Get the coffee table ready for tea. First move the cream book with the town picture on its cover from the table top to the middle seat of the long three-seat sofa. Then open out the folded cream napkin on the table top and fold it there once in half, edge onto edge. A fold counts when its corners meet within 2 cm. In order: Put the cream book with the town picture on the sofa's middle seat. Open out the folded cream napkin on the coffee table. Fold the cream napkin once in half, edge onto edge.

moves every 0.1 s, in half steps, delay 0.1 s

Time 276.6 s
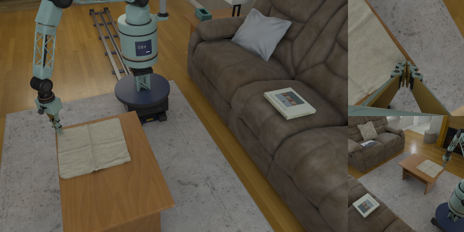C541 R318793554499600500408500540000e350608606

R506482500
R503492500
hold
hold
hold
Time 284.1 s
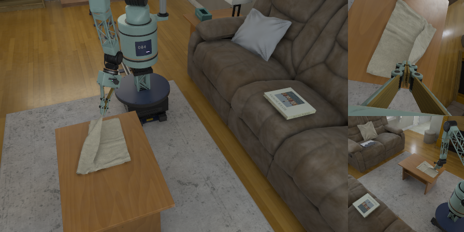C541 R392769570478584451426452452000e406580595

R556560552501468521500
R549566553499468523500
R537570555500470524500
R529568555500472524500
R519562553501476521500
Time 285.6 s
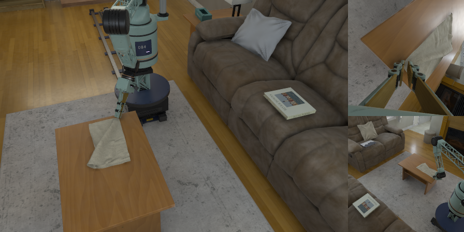C541 R406794592474576441469435430017e426630578

R501490501
R504482507
R505472512
R506466497500502497500
R505466476498508491500
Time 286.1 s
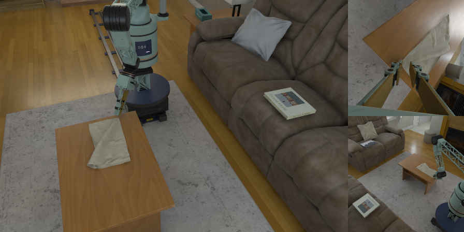C541 R407789593474577441469436430024e427626579

R503476459498516483500
R499488449501524477500
R497496446501528475500
R500496443503528473500
R498496445503528473500
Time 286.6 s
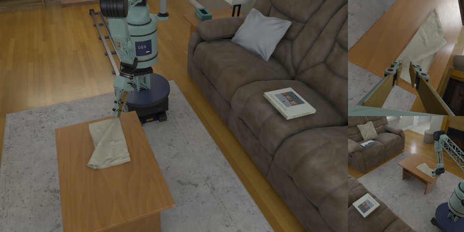C541 R407785582476580445446442439024e425611582

R498494445503528473500
R497494443503528473500
R498494442503528473500
R497492440504528475500
R498494439507528475500
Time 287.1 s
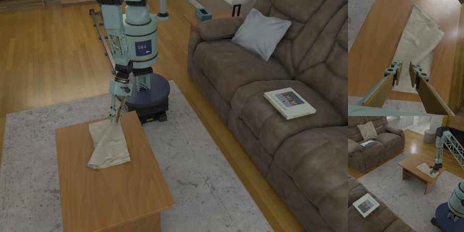C541 R407784567482585451421458456024e421597586

R497492438507528475500
R498494439507530475500
R497494438507530478500
R498494436507530478500
R498494436508530479500
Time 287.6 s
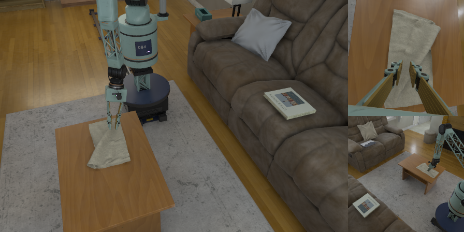C541 R406783551488591461405478478024e417588590

R497494435508530479500
R497494432509530481500
R496494433511530482500
R497494443509526486500
R496498457505520490500
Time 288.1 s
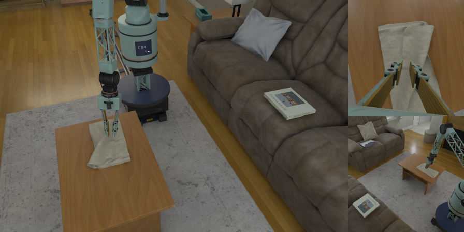C541 R405781534495596472400496504024e414587591

R499498466503516492500
R500498465505514493500
R501496453507520493500
R501494439512528492500
R499494428513534491500
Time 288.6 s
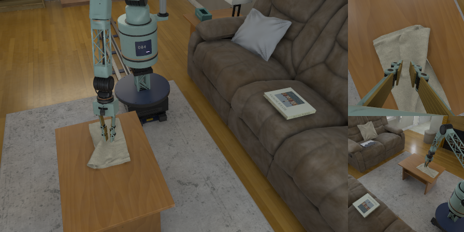C541 R405781524498598479402502520024e412590590

R496494422513536491500
R497500426512534492500
R499506428512534495500
R499516431513534496500
R499524433511534498500
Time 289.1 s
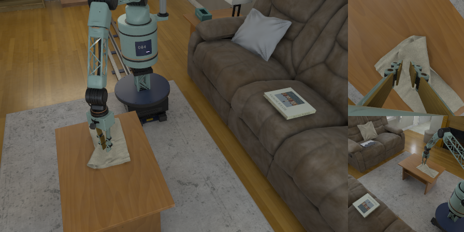C541 R404780505500600493414503550024e413603585

R498526448508526500500
R497522464504518502500
R499514482499510501500
R499508493497504500500
hold
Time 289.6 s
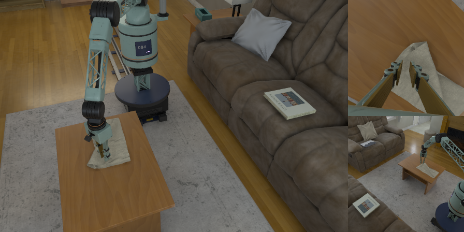C541 R403785495500600501424499565024e414621581

hold
R500500503500494500500
R501502504500488500500
R504506507501478499500
R505508512504470499500
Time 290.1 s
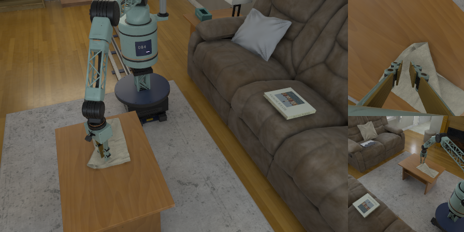C541 R404786496500600501421499561024e414621581

R504510513506464497500
R505510514506464497500
R505510514506464497500
R505510514507464499500
R505510514507462499500
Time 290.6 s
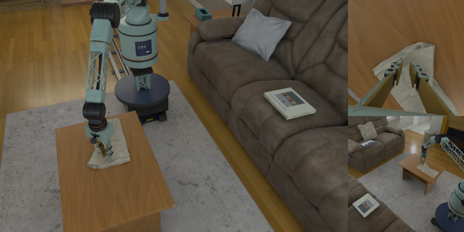C541 R405788499501600505406499533024e414623580

R505510514507462499500
R505510514506464497500
R504510513506468497500
R502506509504474499500
R503504506504482499500
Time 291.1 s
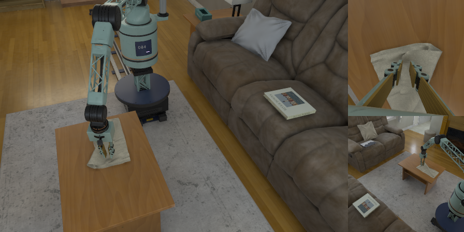C541 R406790502500599511400500502024e415626580

R503502503503492500500
hold
R500500500
hold
R500502500
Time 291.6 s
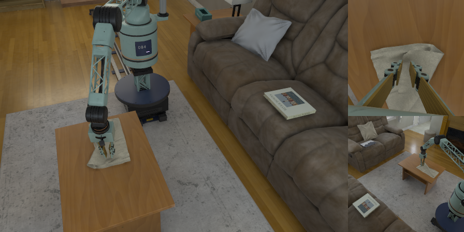C541 R406791503499599512400500496024e416627579

R500508500
R500516500
R500522500
R500520500
R500512500
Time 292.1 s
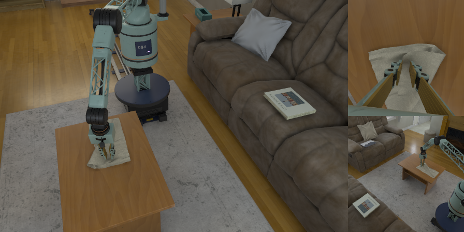C541 R406794503499599513400500496024e416630579

hold
hold
hold
R500502500500500500490
R500502500500500500490
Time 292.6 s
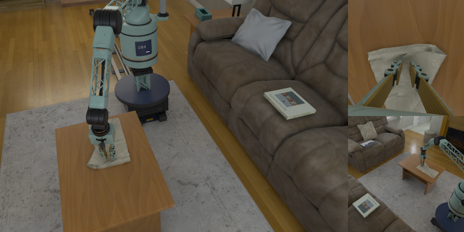C541 R406795503499599512400500496024e416631579

R500502500500500500490
R500502500500500500490
R500500500500500500493
R500502500500500500493
hold
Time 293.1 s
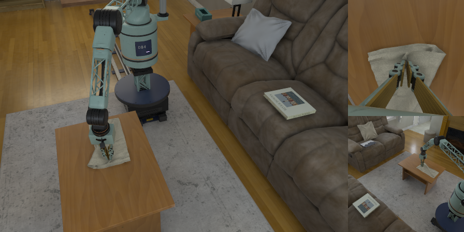C541 R406795503499599512400500496004e416631579

R500500500500500500495
hold
hold
hold
hold
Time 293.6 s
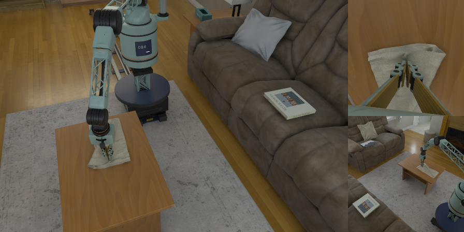C541 R406795503499599512400500496002e416631579

hold
hold
hold
hold
R503486500
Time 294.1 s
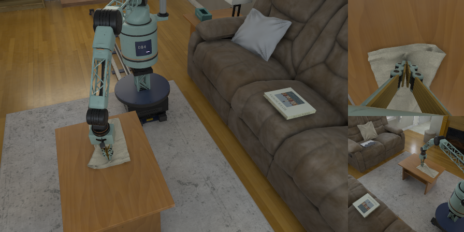C541 R406795503499599512400500496001e416631579

R508472500
R511462500
R510470502
R506482500
hold
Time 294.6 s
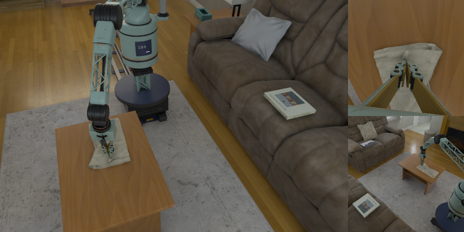C541 R408788503499599512400499496001e417625580

hold
hold
hold
R507490502
R515482502500498500500
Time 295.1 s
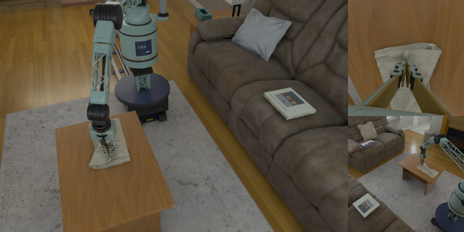C541 R408788503499599512400500496001e417625580

R531482504500492500500
R544494506500486500500
R553502508500480500500
R556506505500478500500
R555514507503480500500
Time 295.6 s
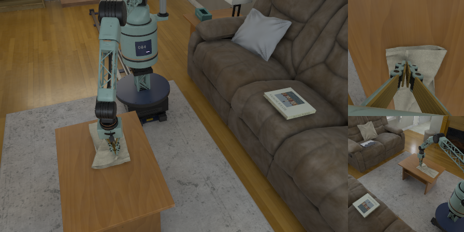C541 R418786504498599512401500485001e423620580

R549518506501482499500
R542522505500482500500
R534526504500482500500
R527528503500486500500
R517524504499492499500
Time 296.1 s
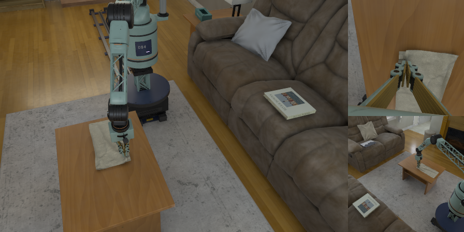C541 R429791506495599512405499469001e432623579

R507514502499496499500
hold
hold
hold
hold
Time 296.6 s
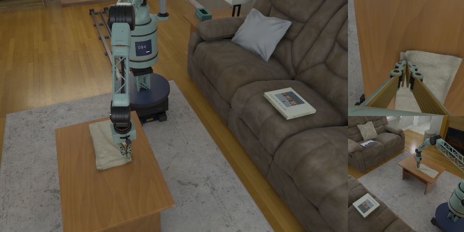C541 R431794506495599511406500467001e434626579

R503500503500498500500
R508500506500496500500
R512500508500494500500
R511500506
hold
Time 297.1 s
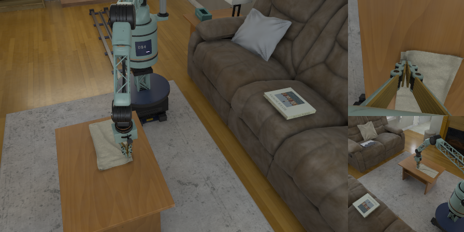C541 R433794507495599511407500464001e435625579

hold
hold
R501500501500498500519
R501498501
R500496500
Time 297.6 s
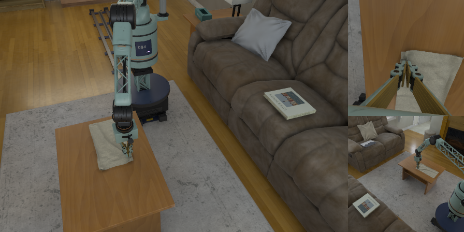C541 R433794507495599511407499464001e435624579

R500494500
R500486500
R503474497
R505458490
R506446483
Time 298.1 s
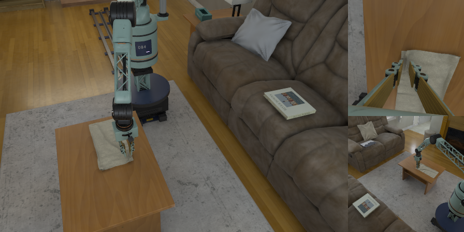C541 R433790507495599511407499464021e436621580

R513442467
R519450453
R517466457
R511478471
R505492485
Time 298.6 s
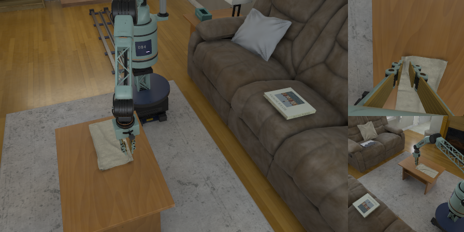C541 R437777498495599511407499464021e438619580

hold
hold
hold
R504500499498500504500
R510502499494500511500
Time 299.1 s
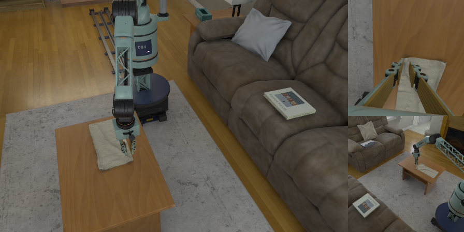C541 R437777497495599511407499464021e438620580

R521504499489498521500
R528506498485498528500
R536508497482498533500
R534508499480498537500
R534510499481496539500
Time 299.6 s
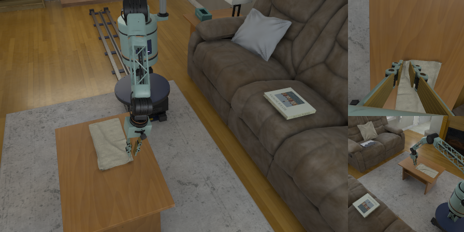C541 R443778497475597500409477464021e450616582

R533514494481496539500
R531516493480496537500
R531516496480496537500
R528518496480496537500
R527520494479498539500
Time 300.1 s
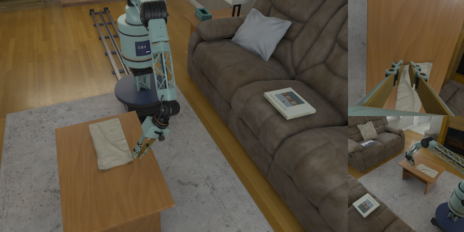C541 R451782495448584485422446468020e472622584

R526524493480498537500
R526522493480496535500
R520518495483496529500
R514512498486496521500
hold
